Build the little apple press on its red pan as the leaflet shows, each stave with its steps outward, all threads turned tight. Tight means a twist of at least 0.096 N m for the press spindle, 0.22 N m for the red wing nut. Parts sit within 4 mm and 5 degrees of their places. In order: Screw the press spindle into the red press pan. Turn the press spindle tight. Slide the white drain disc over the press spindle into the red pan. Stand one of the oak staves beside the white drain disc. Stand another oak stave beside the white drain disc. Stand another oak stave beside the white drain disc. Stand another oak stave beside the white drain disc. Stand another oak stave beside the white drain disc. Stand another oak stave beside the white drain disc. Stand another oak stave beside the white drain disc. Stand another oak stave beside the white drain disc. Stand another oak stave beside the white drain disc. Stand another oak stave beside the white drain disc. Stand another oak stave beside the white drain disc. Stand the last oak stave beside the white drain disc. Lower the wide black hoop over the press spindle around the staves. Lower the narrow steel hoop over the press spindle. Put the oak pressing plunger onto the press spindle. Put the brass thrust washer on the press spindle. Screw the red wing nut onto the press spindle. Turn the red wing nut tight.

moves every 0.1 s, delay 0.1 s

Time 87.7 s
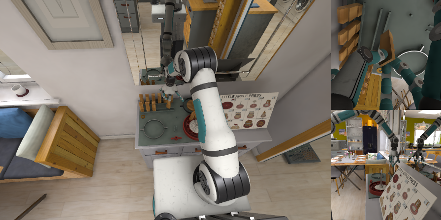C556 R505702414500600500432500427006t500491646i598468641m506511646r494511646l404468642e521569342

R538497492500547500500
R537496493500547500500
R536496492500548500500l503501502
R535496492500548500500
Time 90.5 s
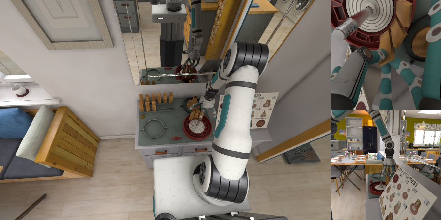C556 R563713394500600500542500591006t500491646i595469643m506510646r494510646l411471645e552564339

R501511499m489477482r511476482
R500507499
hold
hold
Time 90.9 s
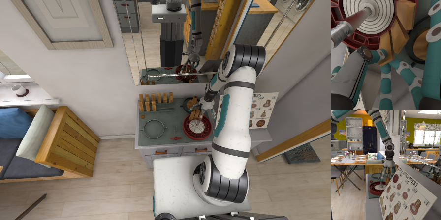C556 R563716394500600500542500591006t500490646i595469643m506510646r493510646l411471645e552567340

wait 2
Rt500521486m491483488r509482488
Rt500508496m497493497r503493497
R501498499t500499500m501500500r499500500
R501497499
R500497499t500500499m500500499r500500499
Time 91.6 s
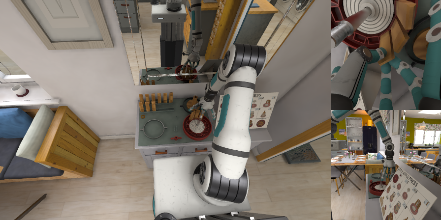C556 R564715394500600500542500591010t500488647i595469643m507511647r492511647l411471645e552566340

R500496499t500500499m500501499r500501499
R500490499t500498499m502502499r498502499
R500484499t500493499i506498496m505506500r495506500l492497496
R497481500t500490499i510497493m507508500r494507500l487496492
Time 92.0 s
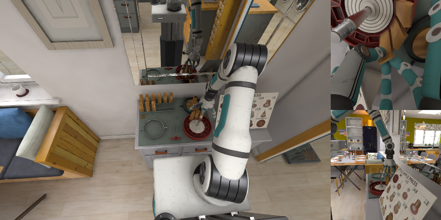C556 R563711394500600500542500591016t500485646i596469642m509513645r491513646l409470644e552563338

R491480501t500493500i513496490m504505501r496505500l487496492
R474484505500498500500i512496491m502502501l487496491
R457490511500495500500i508497493r500500501l490497493
R445496514500492500500i505498495l492497493
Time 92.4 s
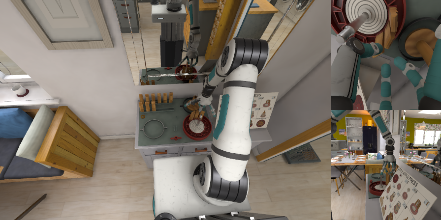C556 R552705397500600500539500592029t500478646i610464632m513519647r487518646l393465634e545560337

R440498515500491500500l495498495
R438499515500490501500
R438499514500488501500i501500499
R439499514500488501500l499500499
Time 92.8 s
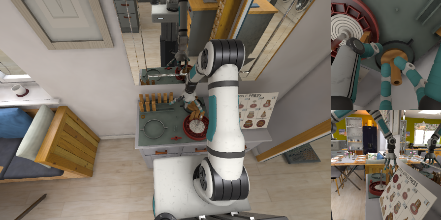C556 R525705404500600500524500597028t500478646i612464629m513518647r487518647l388463629e531563339

R439499515500488501500i501500500
R439499516501488501500
R439499515501488500500
R439499515500489500500
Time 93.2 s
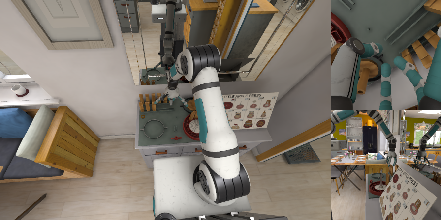C556 R498705411501600500505500600028t500478646i613463629m513518647r487518647l388464629e517569341

R440500515500490501500
R446503513500492501500
R455506511501495501500
R472512507501497501500
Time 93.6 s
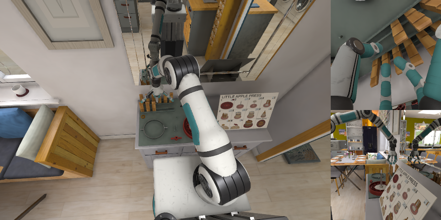C556 R474706417501600500493500600028t500478646i613463629m513518647r487518647l388464629e505581343

R488515502
R498510500
hold
hold
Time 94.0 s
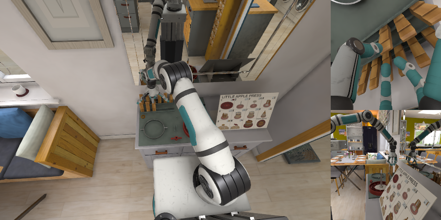C556 R470711418500600500492500600028t500478646i613463629m513518647r487518647l388464629e503585344

hold
R502507499t500501500m499499500r501498500
R502515499t500504500m497496500r503495500
R501516499
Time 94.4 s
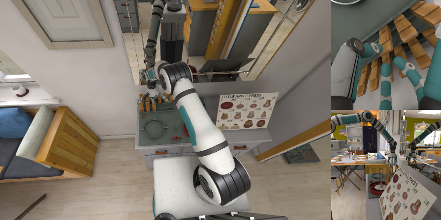C556 R470714418500600500492500600025t500479646i613463629m512517647r488516647l388464629e503588345

R501513500t500504500m497496500r504495499
R501508500t500504500m497496500r504495499
Rt500504501m497496500r504496500
R501500499t500504500m497495500r503496500
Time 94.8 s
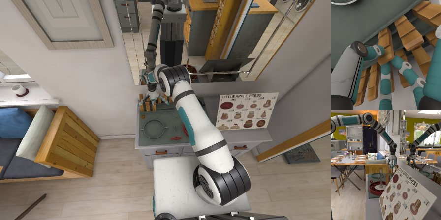C556 R470719418500600500492500600013t500484647i613463629m509513647r493510647l388464629e503591345

Rt500505500m497495500r503496500
Rm496495500
Rt500501499m498498499r501498499
R501496498t500512493i498500501m493491493r507490493l501500501
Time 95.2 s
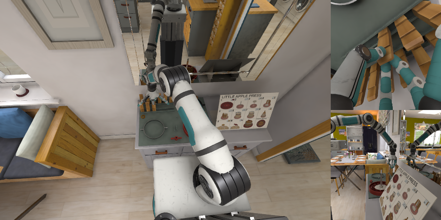C556 R470719418500600500492500600009t500486648i613463629m507510648r493509648l388464629e503591346

R501484498t500522484i496501504m488483485r513483485l503501503
R501468499t500529478i494502505m484479480r516478480l505502504
R502451499i494502505m485480482l506502505
R503440499t500527480i494502505l506502505
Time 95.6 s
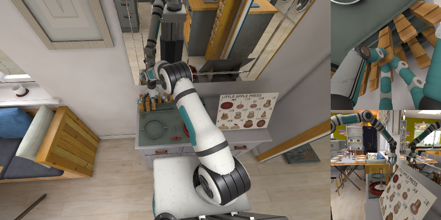C556 R470706418500600500492500600005t500488646i607465634m506508646r495508646l392465633e504582342

R505436499i494502505l506502505
R510438499499499500500i494502504l506502504
R519446499499494500500i494502504l506502504
R527457499500489500500i495502504l506502504
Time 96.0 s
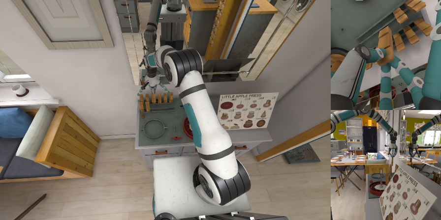C556 R475680418500600500488500599005t500488646i600468640m506508646r495507646l399467638e509566336

R537473499500485500500i494502504r516479481l506502504
R546488498499480499500i496501502l506502503
R555500498499474499500i500500499l506502503
R561506499500469500500i499500500l505502503
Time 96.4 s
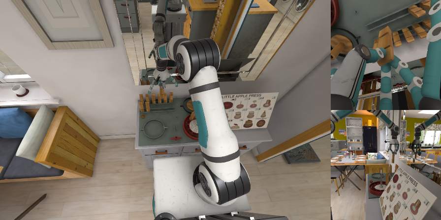C556 R494674418500600500459500591005t500488646i595469643m506508646r495508646l407470642e519558333

R564509498500466500500i497501502l503501502
R564509498500463500500i495502503l503501502
R563508497500462500500
R562508496500461499500
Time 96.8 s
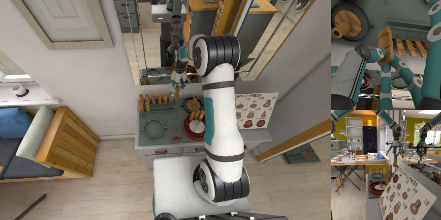C556 R521678417499600500417499556005t500488646i592470644m506508646r495508646l410471645e531556334

R562508494501461499500
R562509490501461499500
R561509484500461499500
R559509477500463500500
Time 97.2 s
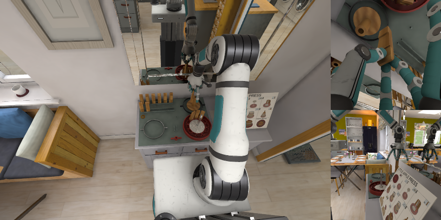C556 R548682413500600500400500500005t500488646i591471645m506508646r495508646l411471645e542556333

R555509469500466500500
R550510463500469499500i499500500m486481483r516478480
R540516461500473499500
R530525463500479499500
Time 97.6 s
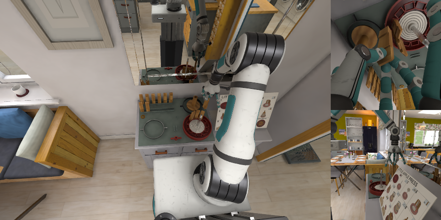C556 R570688399499600500411499454005t500488646i590471645m506508646r495508646l411471645e552553329

R513536471500487499500
R498543479500494500500
R491540486
R491531491
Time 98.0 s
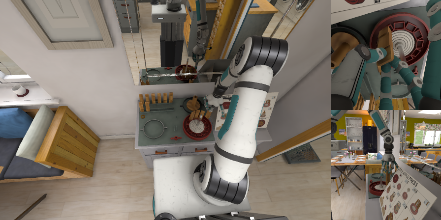C556 R572705389499600500418499443005t500488646i590471645m506508646r495508646l411471645e556558333

R494517495
R498505497
hold
hold
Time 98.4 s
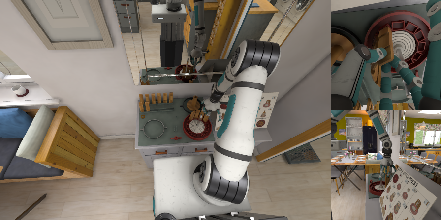C556 R570710388500600500418500443005t500488646i590471645m506508646r495508646l411471645e556561336

R500499500500499501500i499500500m486481485
R499499500500498501500
hold
R499500499
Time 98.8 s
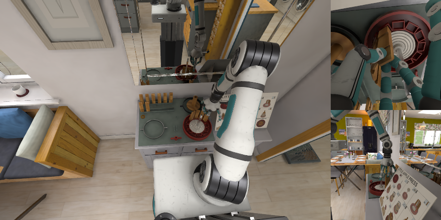C556 R570710388499600500419499442005t500488646i589471645m506508647r495508646l411471645e556561336

R500501499
R500502499
R500504499
R500506499
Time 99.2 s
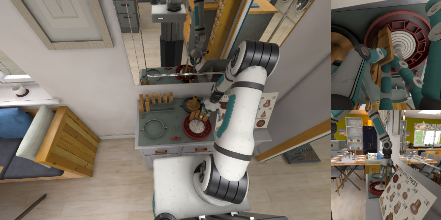C556 R570712388499600500419499442005t500488646i589471645m506508647r495508646l411471645e556562336

R500509499
R500511499
R500507499
hold
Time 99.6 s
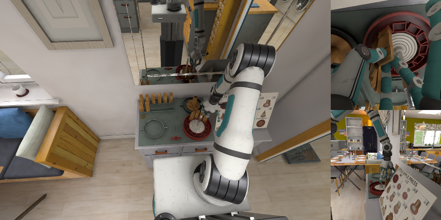C556 R570716388499600500419499442005t500488646i589471645m506508647r495508646l411471645e557565338

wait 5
R500500499
hold
hold
R500499499t500515491m492490493r509488491
Rt500501500m500499500r500499500
R500498499t500499500m500501500r500501500
R500498499
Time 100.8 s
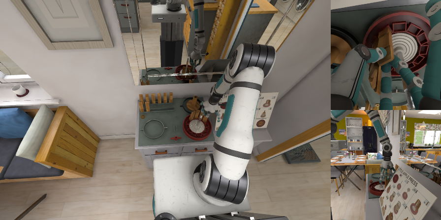C556 R569715388499600500419499442008t500487647i589471645m507509648r494509647l411471645e557565338

R500498499t500500499m500500499r500500499
R500496499t500500499i502500499m501501499r500501499l498499499
R500490499t500496499i503499499m503504499r497504499l497499499
R500483499t500491500i513496493m505507500r494508500l488496493
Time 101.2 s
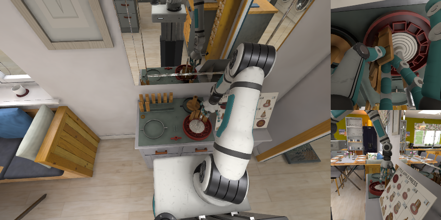C556 R569714388499600500419499442011t500485646i590471645m508511647r493510647l410471645e556563337

R500473499501501500500t500491500i516495491l485495491
R500466499500503500500t500496500i515495490l486495491
R495461500500508501500i511497492m501502500l488496491
R488461502500513501500i505498496r499501500l492498493
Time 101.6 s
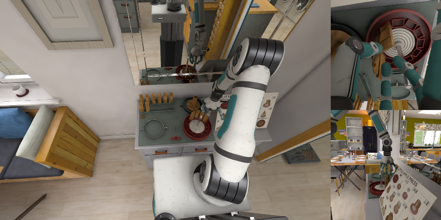C556 R569702388499600500416499445027t500477646i607465635m513517647r488517647l394465635e554554330

R476471506499517500500t500501501
R463484509499519500500i504499496l497499497
R451497512499525500500i503499497l496498496
R443506514499530500500l496498496
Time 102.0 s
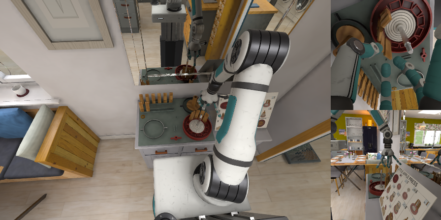C556 R556691392499600500405499470028t500478647i611464631m513517647r487518647l390465632e545550328

R440511515500534500500l497499497
R440511515500537500500l499500499
R441511514500538501500l499500499
R442511514500538501500
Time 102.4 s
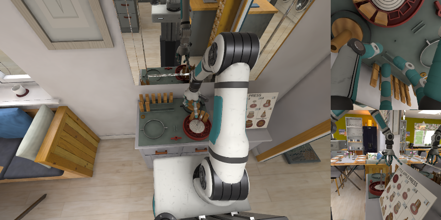C556 R530696398500600500403500523028t500478647i612463630m513517647r487518647l388464630e532556334

R442511514500538500500
R441511515500538500500
R440511515500538501500
R441511515501536501500
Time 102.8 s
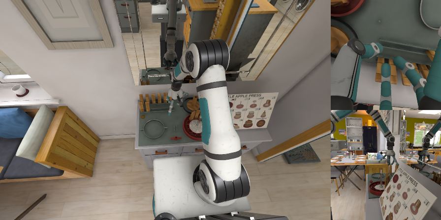C556 R503702405500600499431501573028t500478647i612463630m513517647r487518647l389464631e518565339

R441511514501534501500
R441511514500531501500
R441511515500527501500
R443510515501522500500
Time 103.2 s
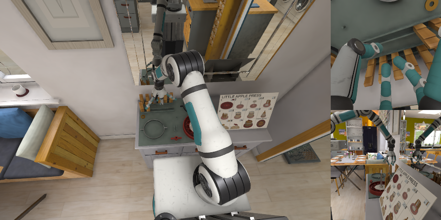C556 R476707412500600499474501597028t500478647i612463630m513517647r487518647l389464631e505579342

R454508511501514500500
R467506507501507501500
R484502504
hold
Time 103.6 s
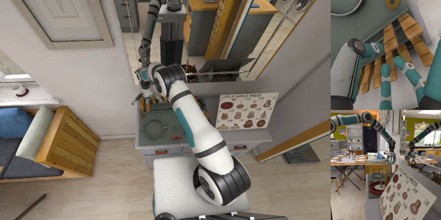C556 R458711416501600500493500600028t500478647i612463630m513517647r487518647l389464631e498590342

R501498499
R501499499
R501500499t500502500m499499500r501498500
R501507499t500506500m497496500r503496500
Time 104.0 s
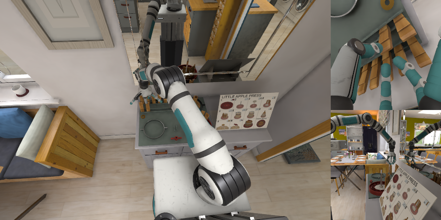C556 R457711417500600500493500600028t500478647i612463630m513517647r487518647l389464631e497590343

R502514499r503496500
R502516499t500506500m497495500r503495500
R501513500t500506500m497495500r503495500
R501508499t500506500m496495500r503495500
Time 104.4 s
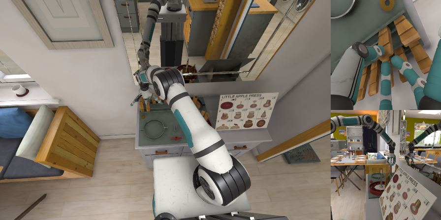C556 R458717417500600500493500600016t500485647i612463630m510513647r490513647l389464631e497595344

R501503499t500506499m496495499r504495499
Rt500502499m499498499r501498499
Rt500512493i498501502m494491494r506491494l500500499
Rt500522485i494502505m489484487r511484487l503501502
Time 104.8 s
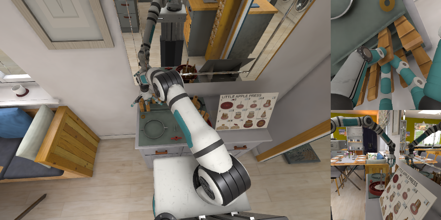C556 R458719417500600500493500600009t500488648i612463630m507511648r492511647l389464631e497595344

Rt500529477m485478481r515478481l505502504
Rt500528478i494502505l505502504
Ri494502505l503501503
Rt500527479i494502505m487478482l502500501
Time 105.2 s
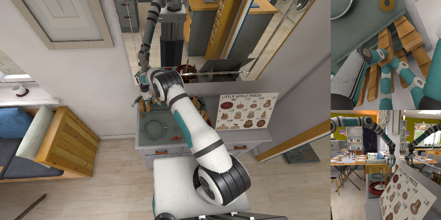C556 R458719417500600500493500600006t500490646i606466635m506510646r494510646l398467639e497595344

R502498498i494502504l501500500
Ri494502504l502500501
R502498499i494502504l505502503
Ri494502504r513478482l506502503
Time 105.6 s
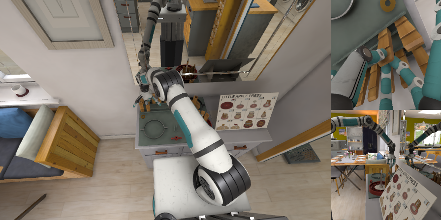C556 R458719417500600500493500600006t500490646i598468640m506510646r494510646l401468640e497595344

hold
R501492499i498501501l504501502
R501478499l505502502
R506468494500499500500
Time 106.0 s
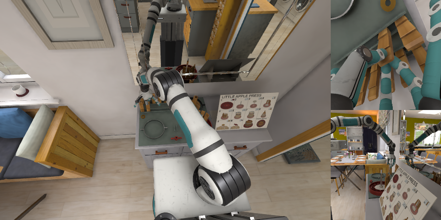C556 R458716417500600500493500600006t500490646i593470644m506510646r494510646l407470643e497592343

R515465485500496500500i499500500m488477482
R527469475500492500500
R538478466499489500500i498501501
R544486460499486500500i497501501
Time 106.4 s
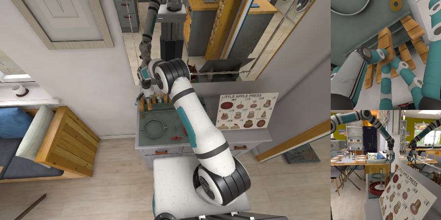C556 R466703409500600501484499599006t500490646i592470644m506510646r494510646l411471645e503572337

R546490457500484500500
R546491457500483499500
R546492457499482499500
R546492457499481500500
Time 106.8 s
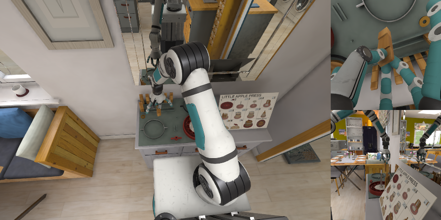C556 R486699391500600501460499592006t500490646i590471645m506510646r494510646l411471645e513556329

R546492457499480500500
R547492457500479499500
R547492458500478499500
R548491460499478499500m488477482r512477482
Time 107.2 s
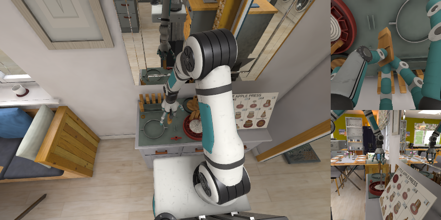C556 R506696372499600501433499575006t500490646i589471645m506510646r494510646l411471645e523544320

R551491466499478499500
R555492474500478500500
R558492483500479500500
R560492494499480499500
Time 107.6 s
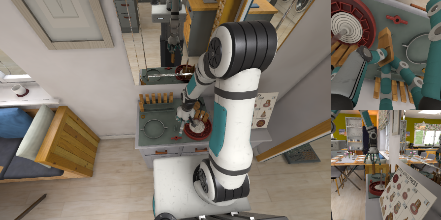C556 R529692359499600501412499548006t500490646i590471645m506510646r494510646l411471645e535538313

R560492506499480499500
R560493515500481499500
R559495521500482499500m489476482
R555500524500483499500
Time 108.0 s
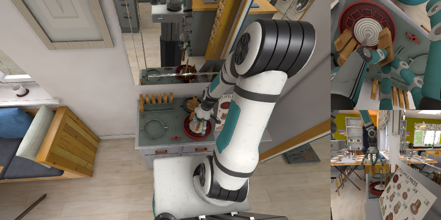C556 R554689362499600500402499520006t500490646i590471645m506510646r494510646l411471645e547539313

R547509526500486499500
R535522526500488499500
R520535524500489499500
R508540521501491499500
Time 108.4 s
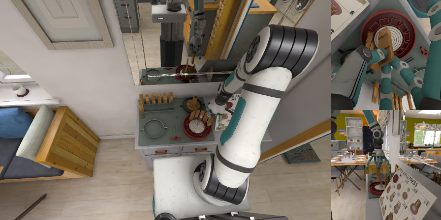C556 R572696373499600499400499499006t500490646i590471645m506509646r494509646l411471645e556549324

R501535516501495499500
R499524510r511477483
R499510503
R500502500
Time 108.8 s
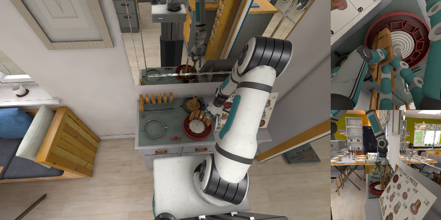C556 R573710379500600499400500493006t500490646i590471645m506509646r494509646l411471645e558558332

R500499499
hold
hold
hold
R499500500
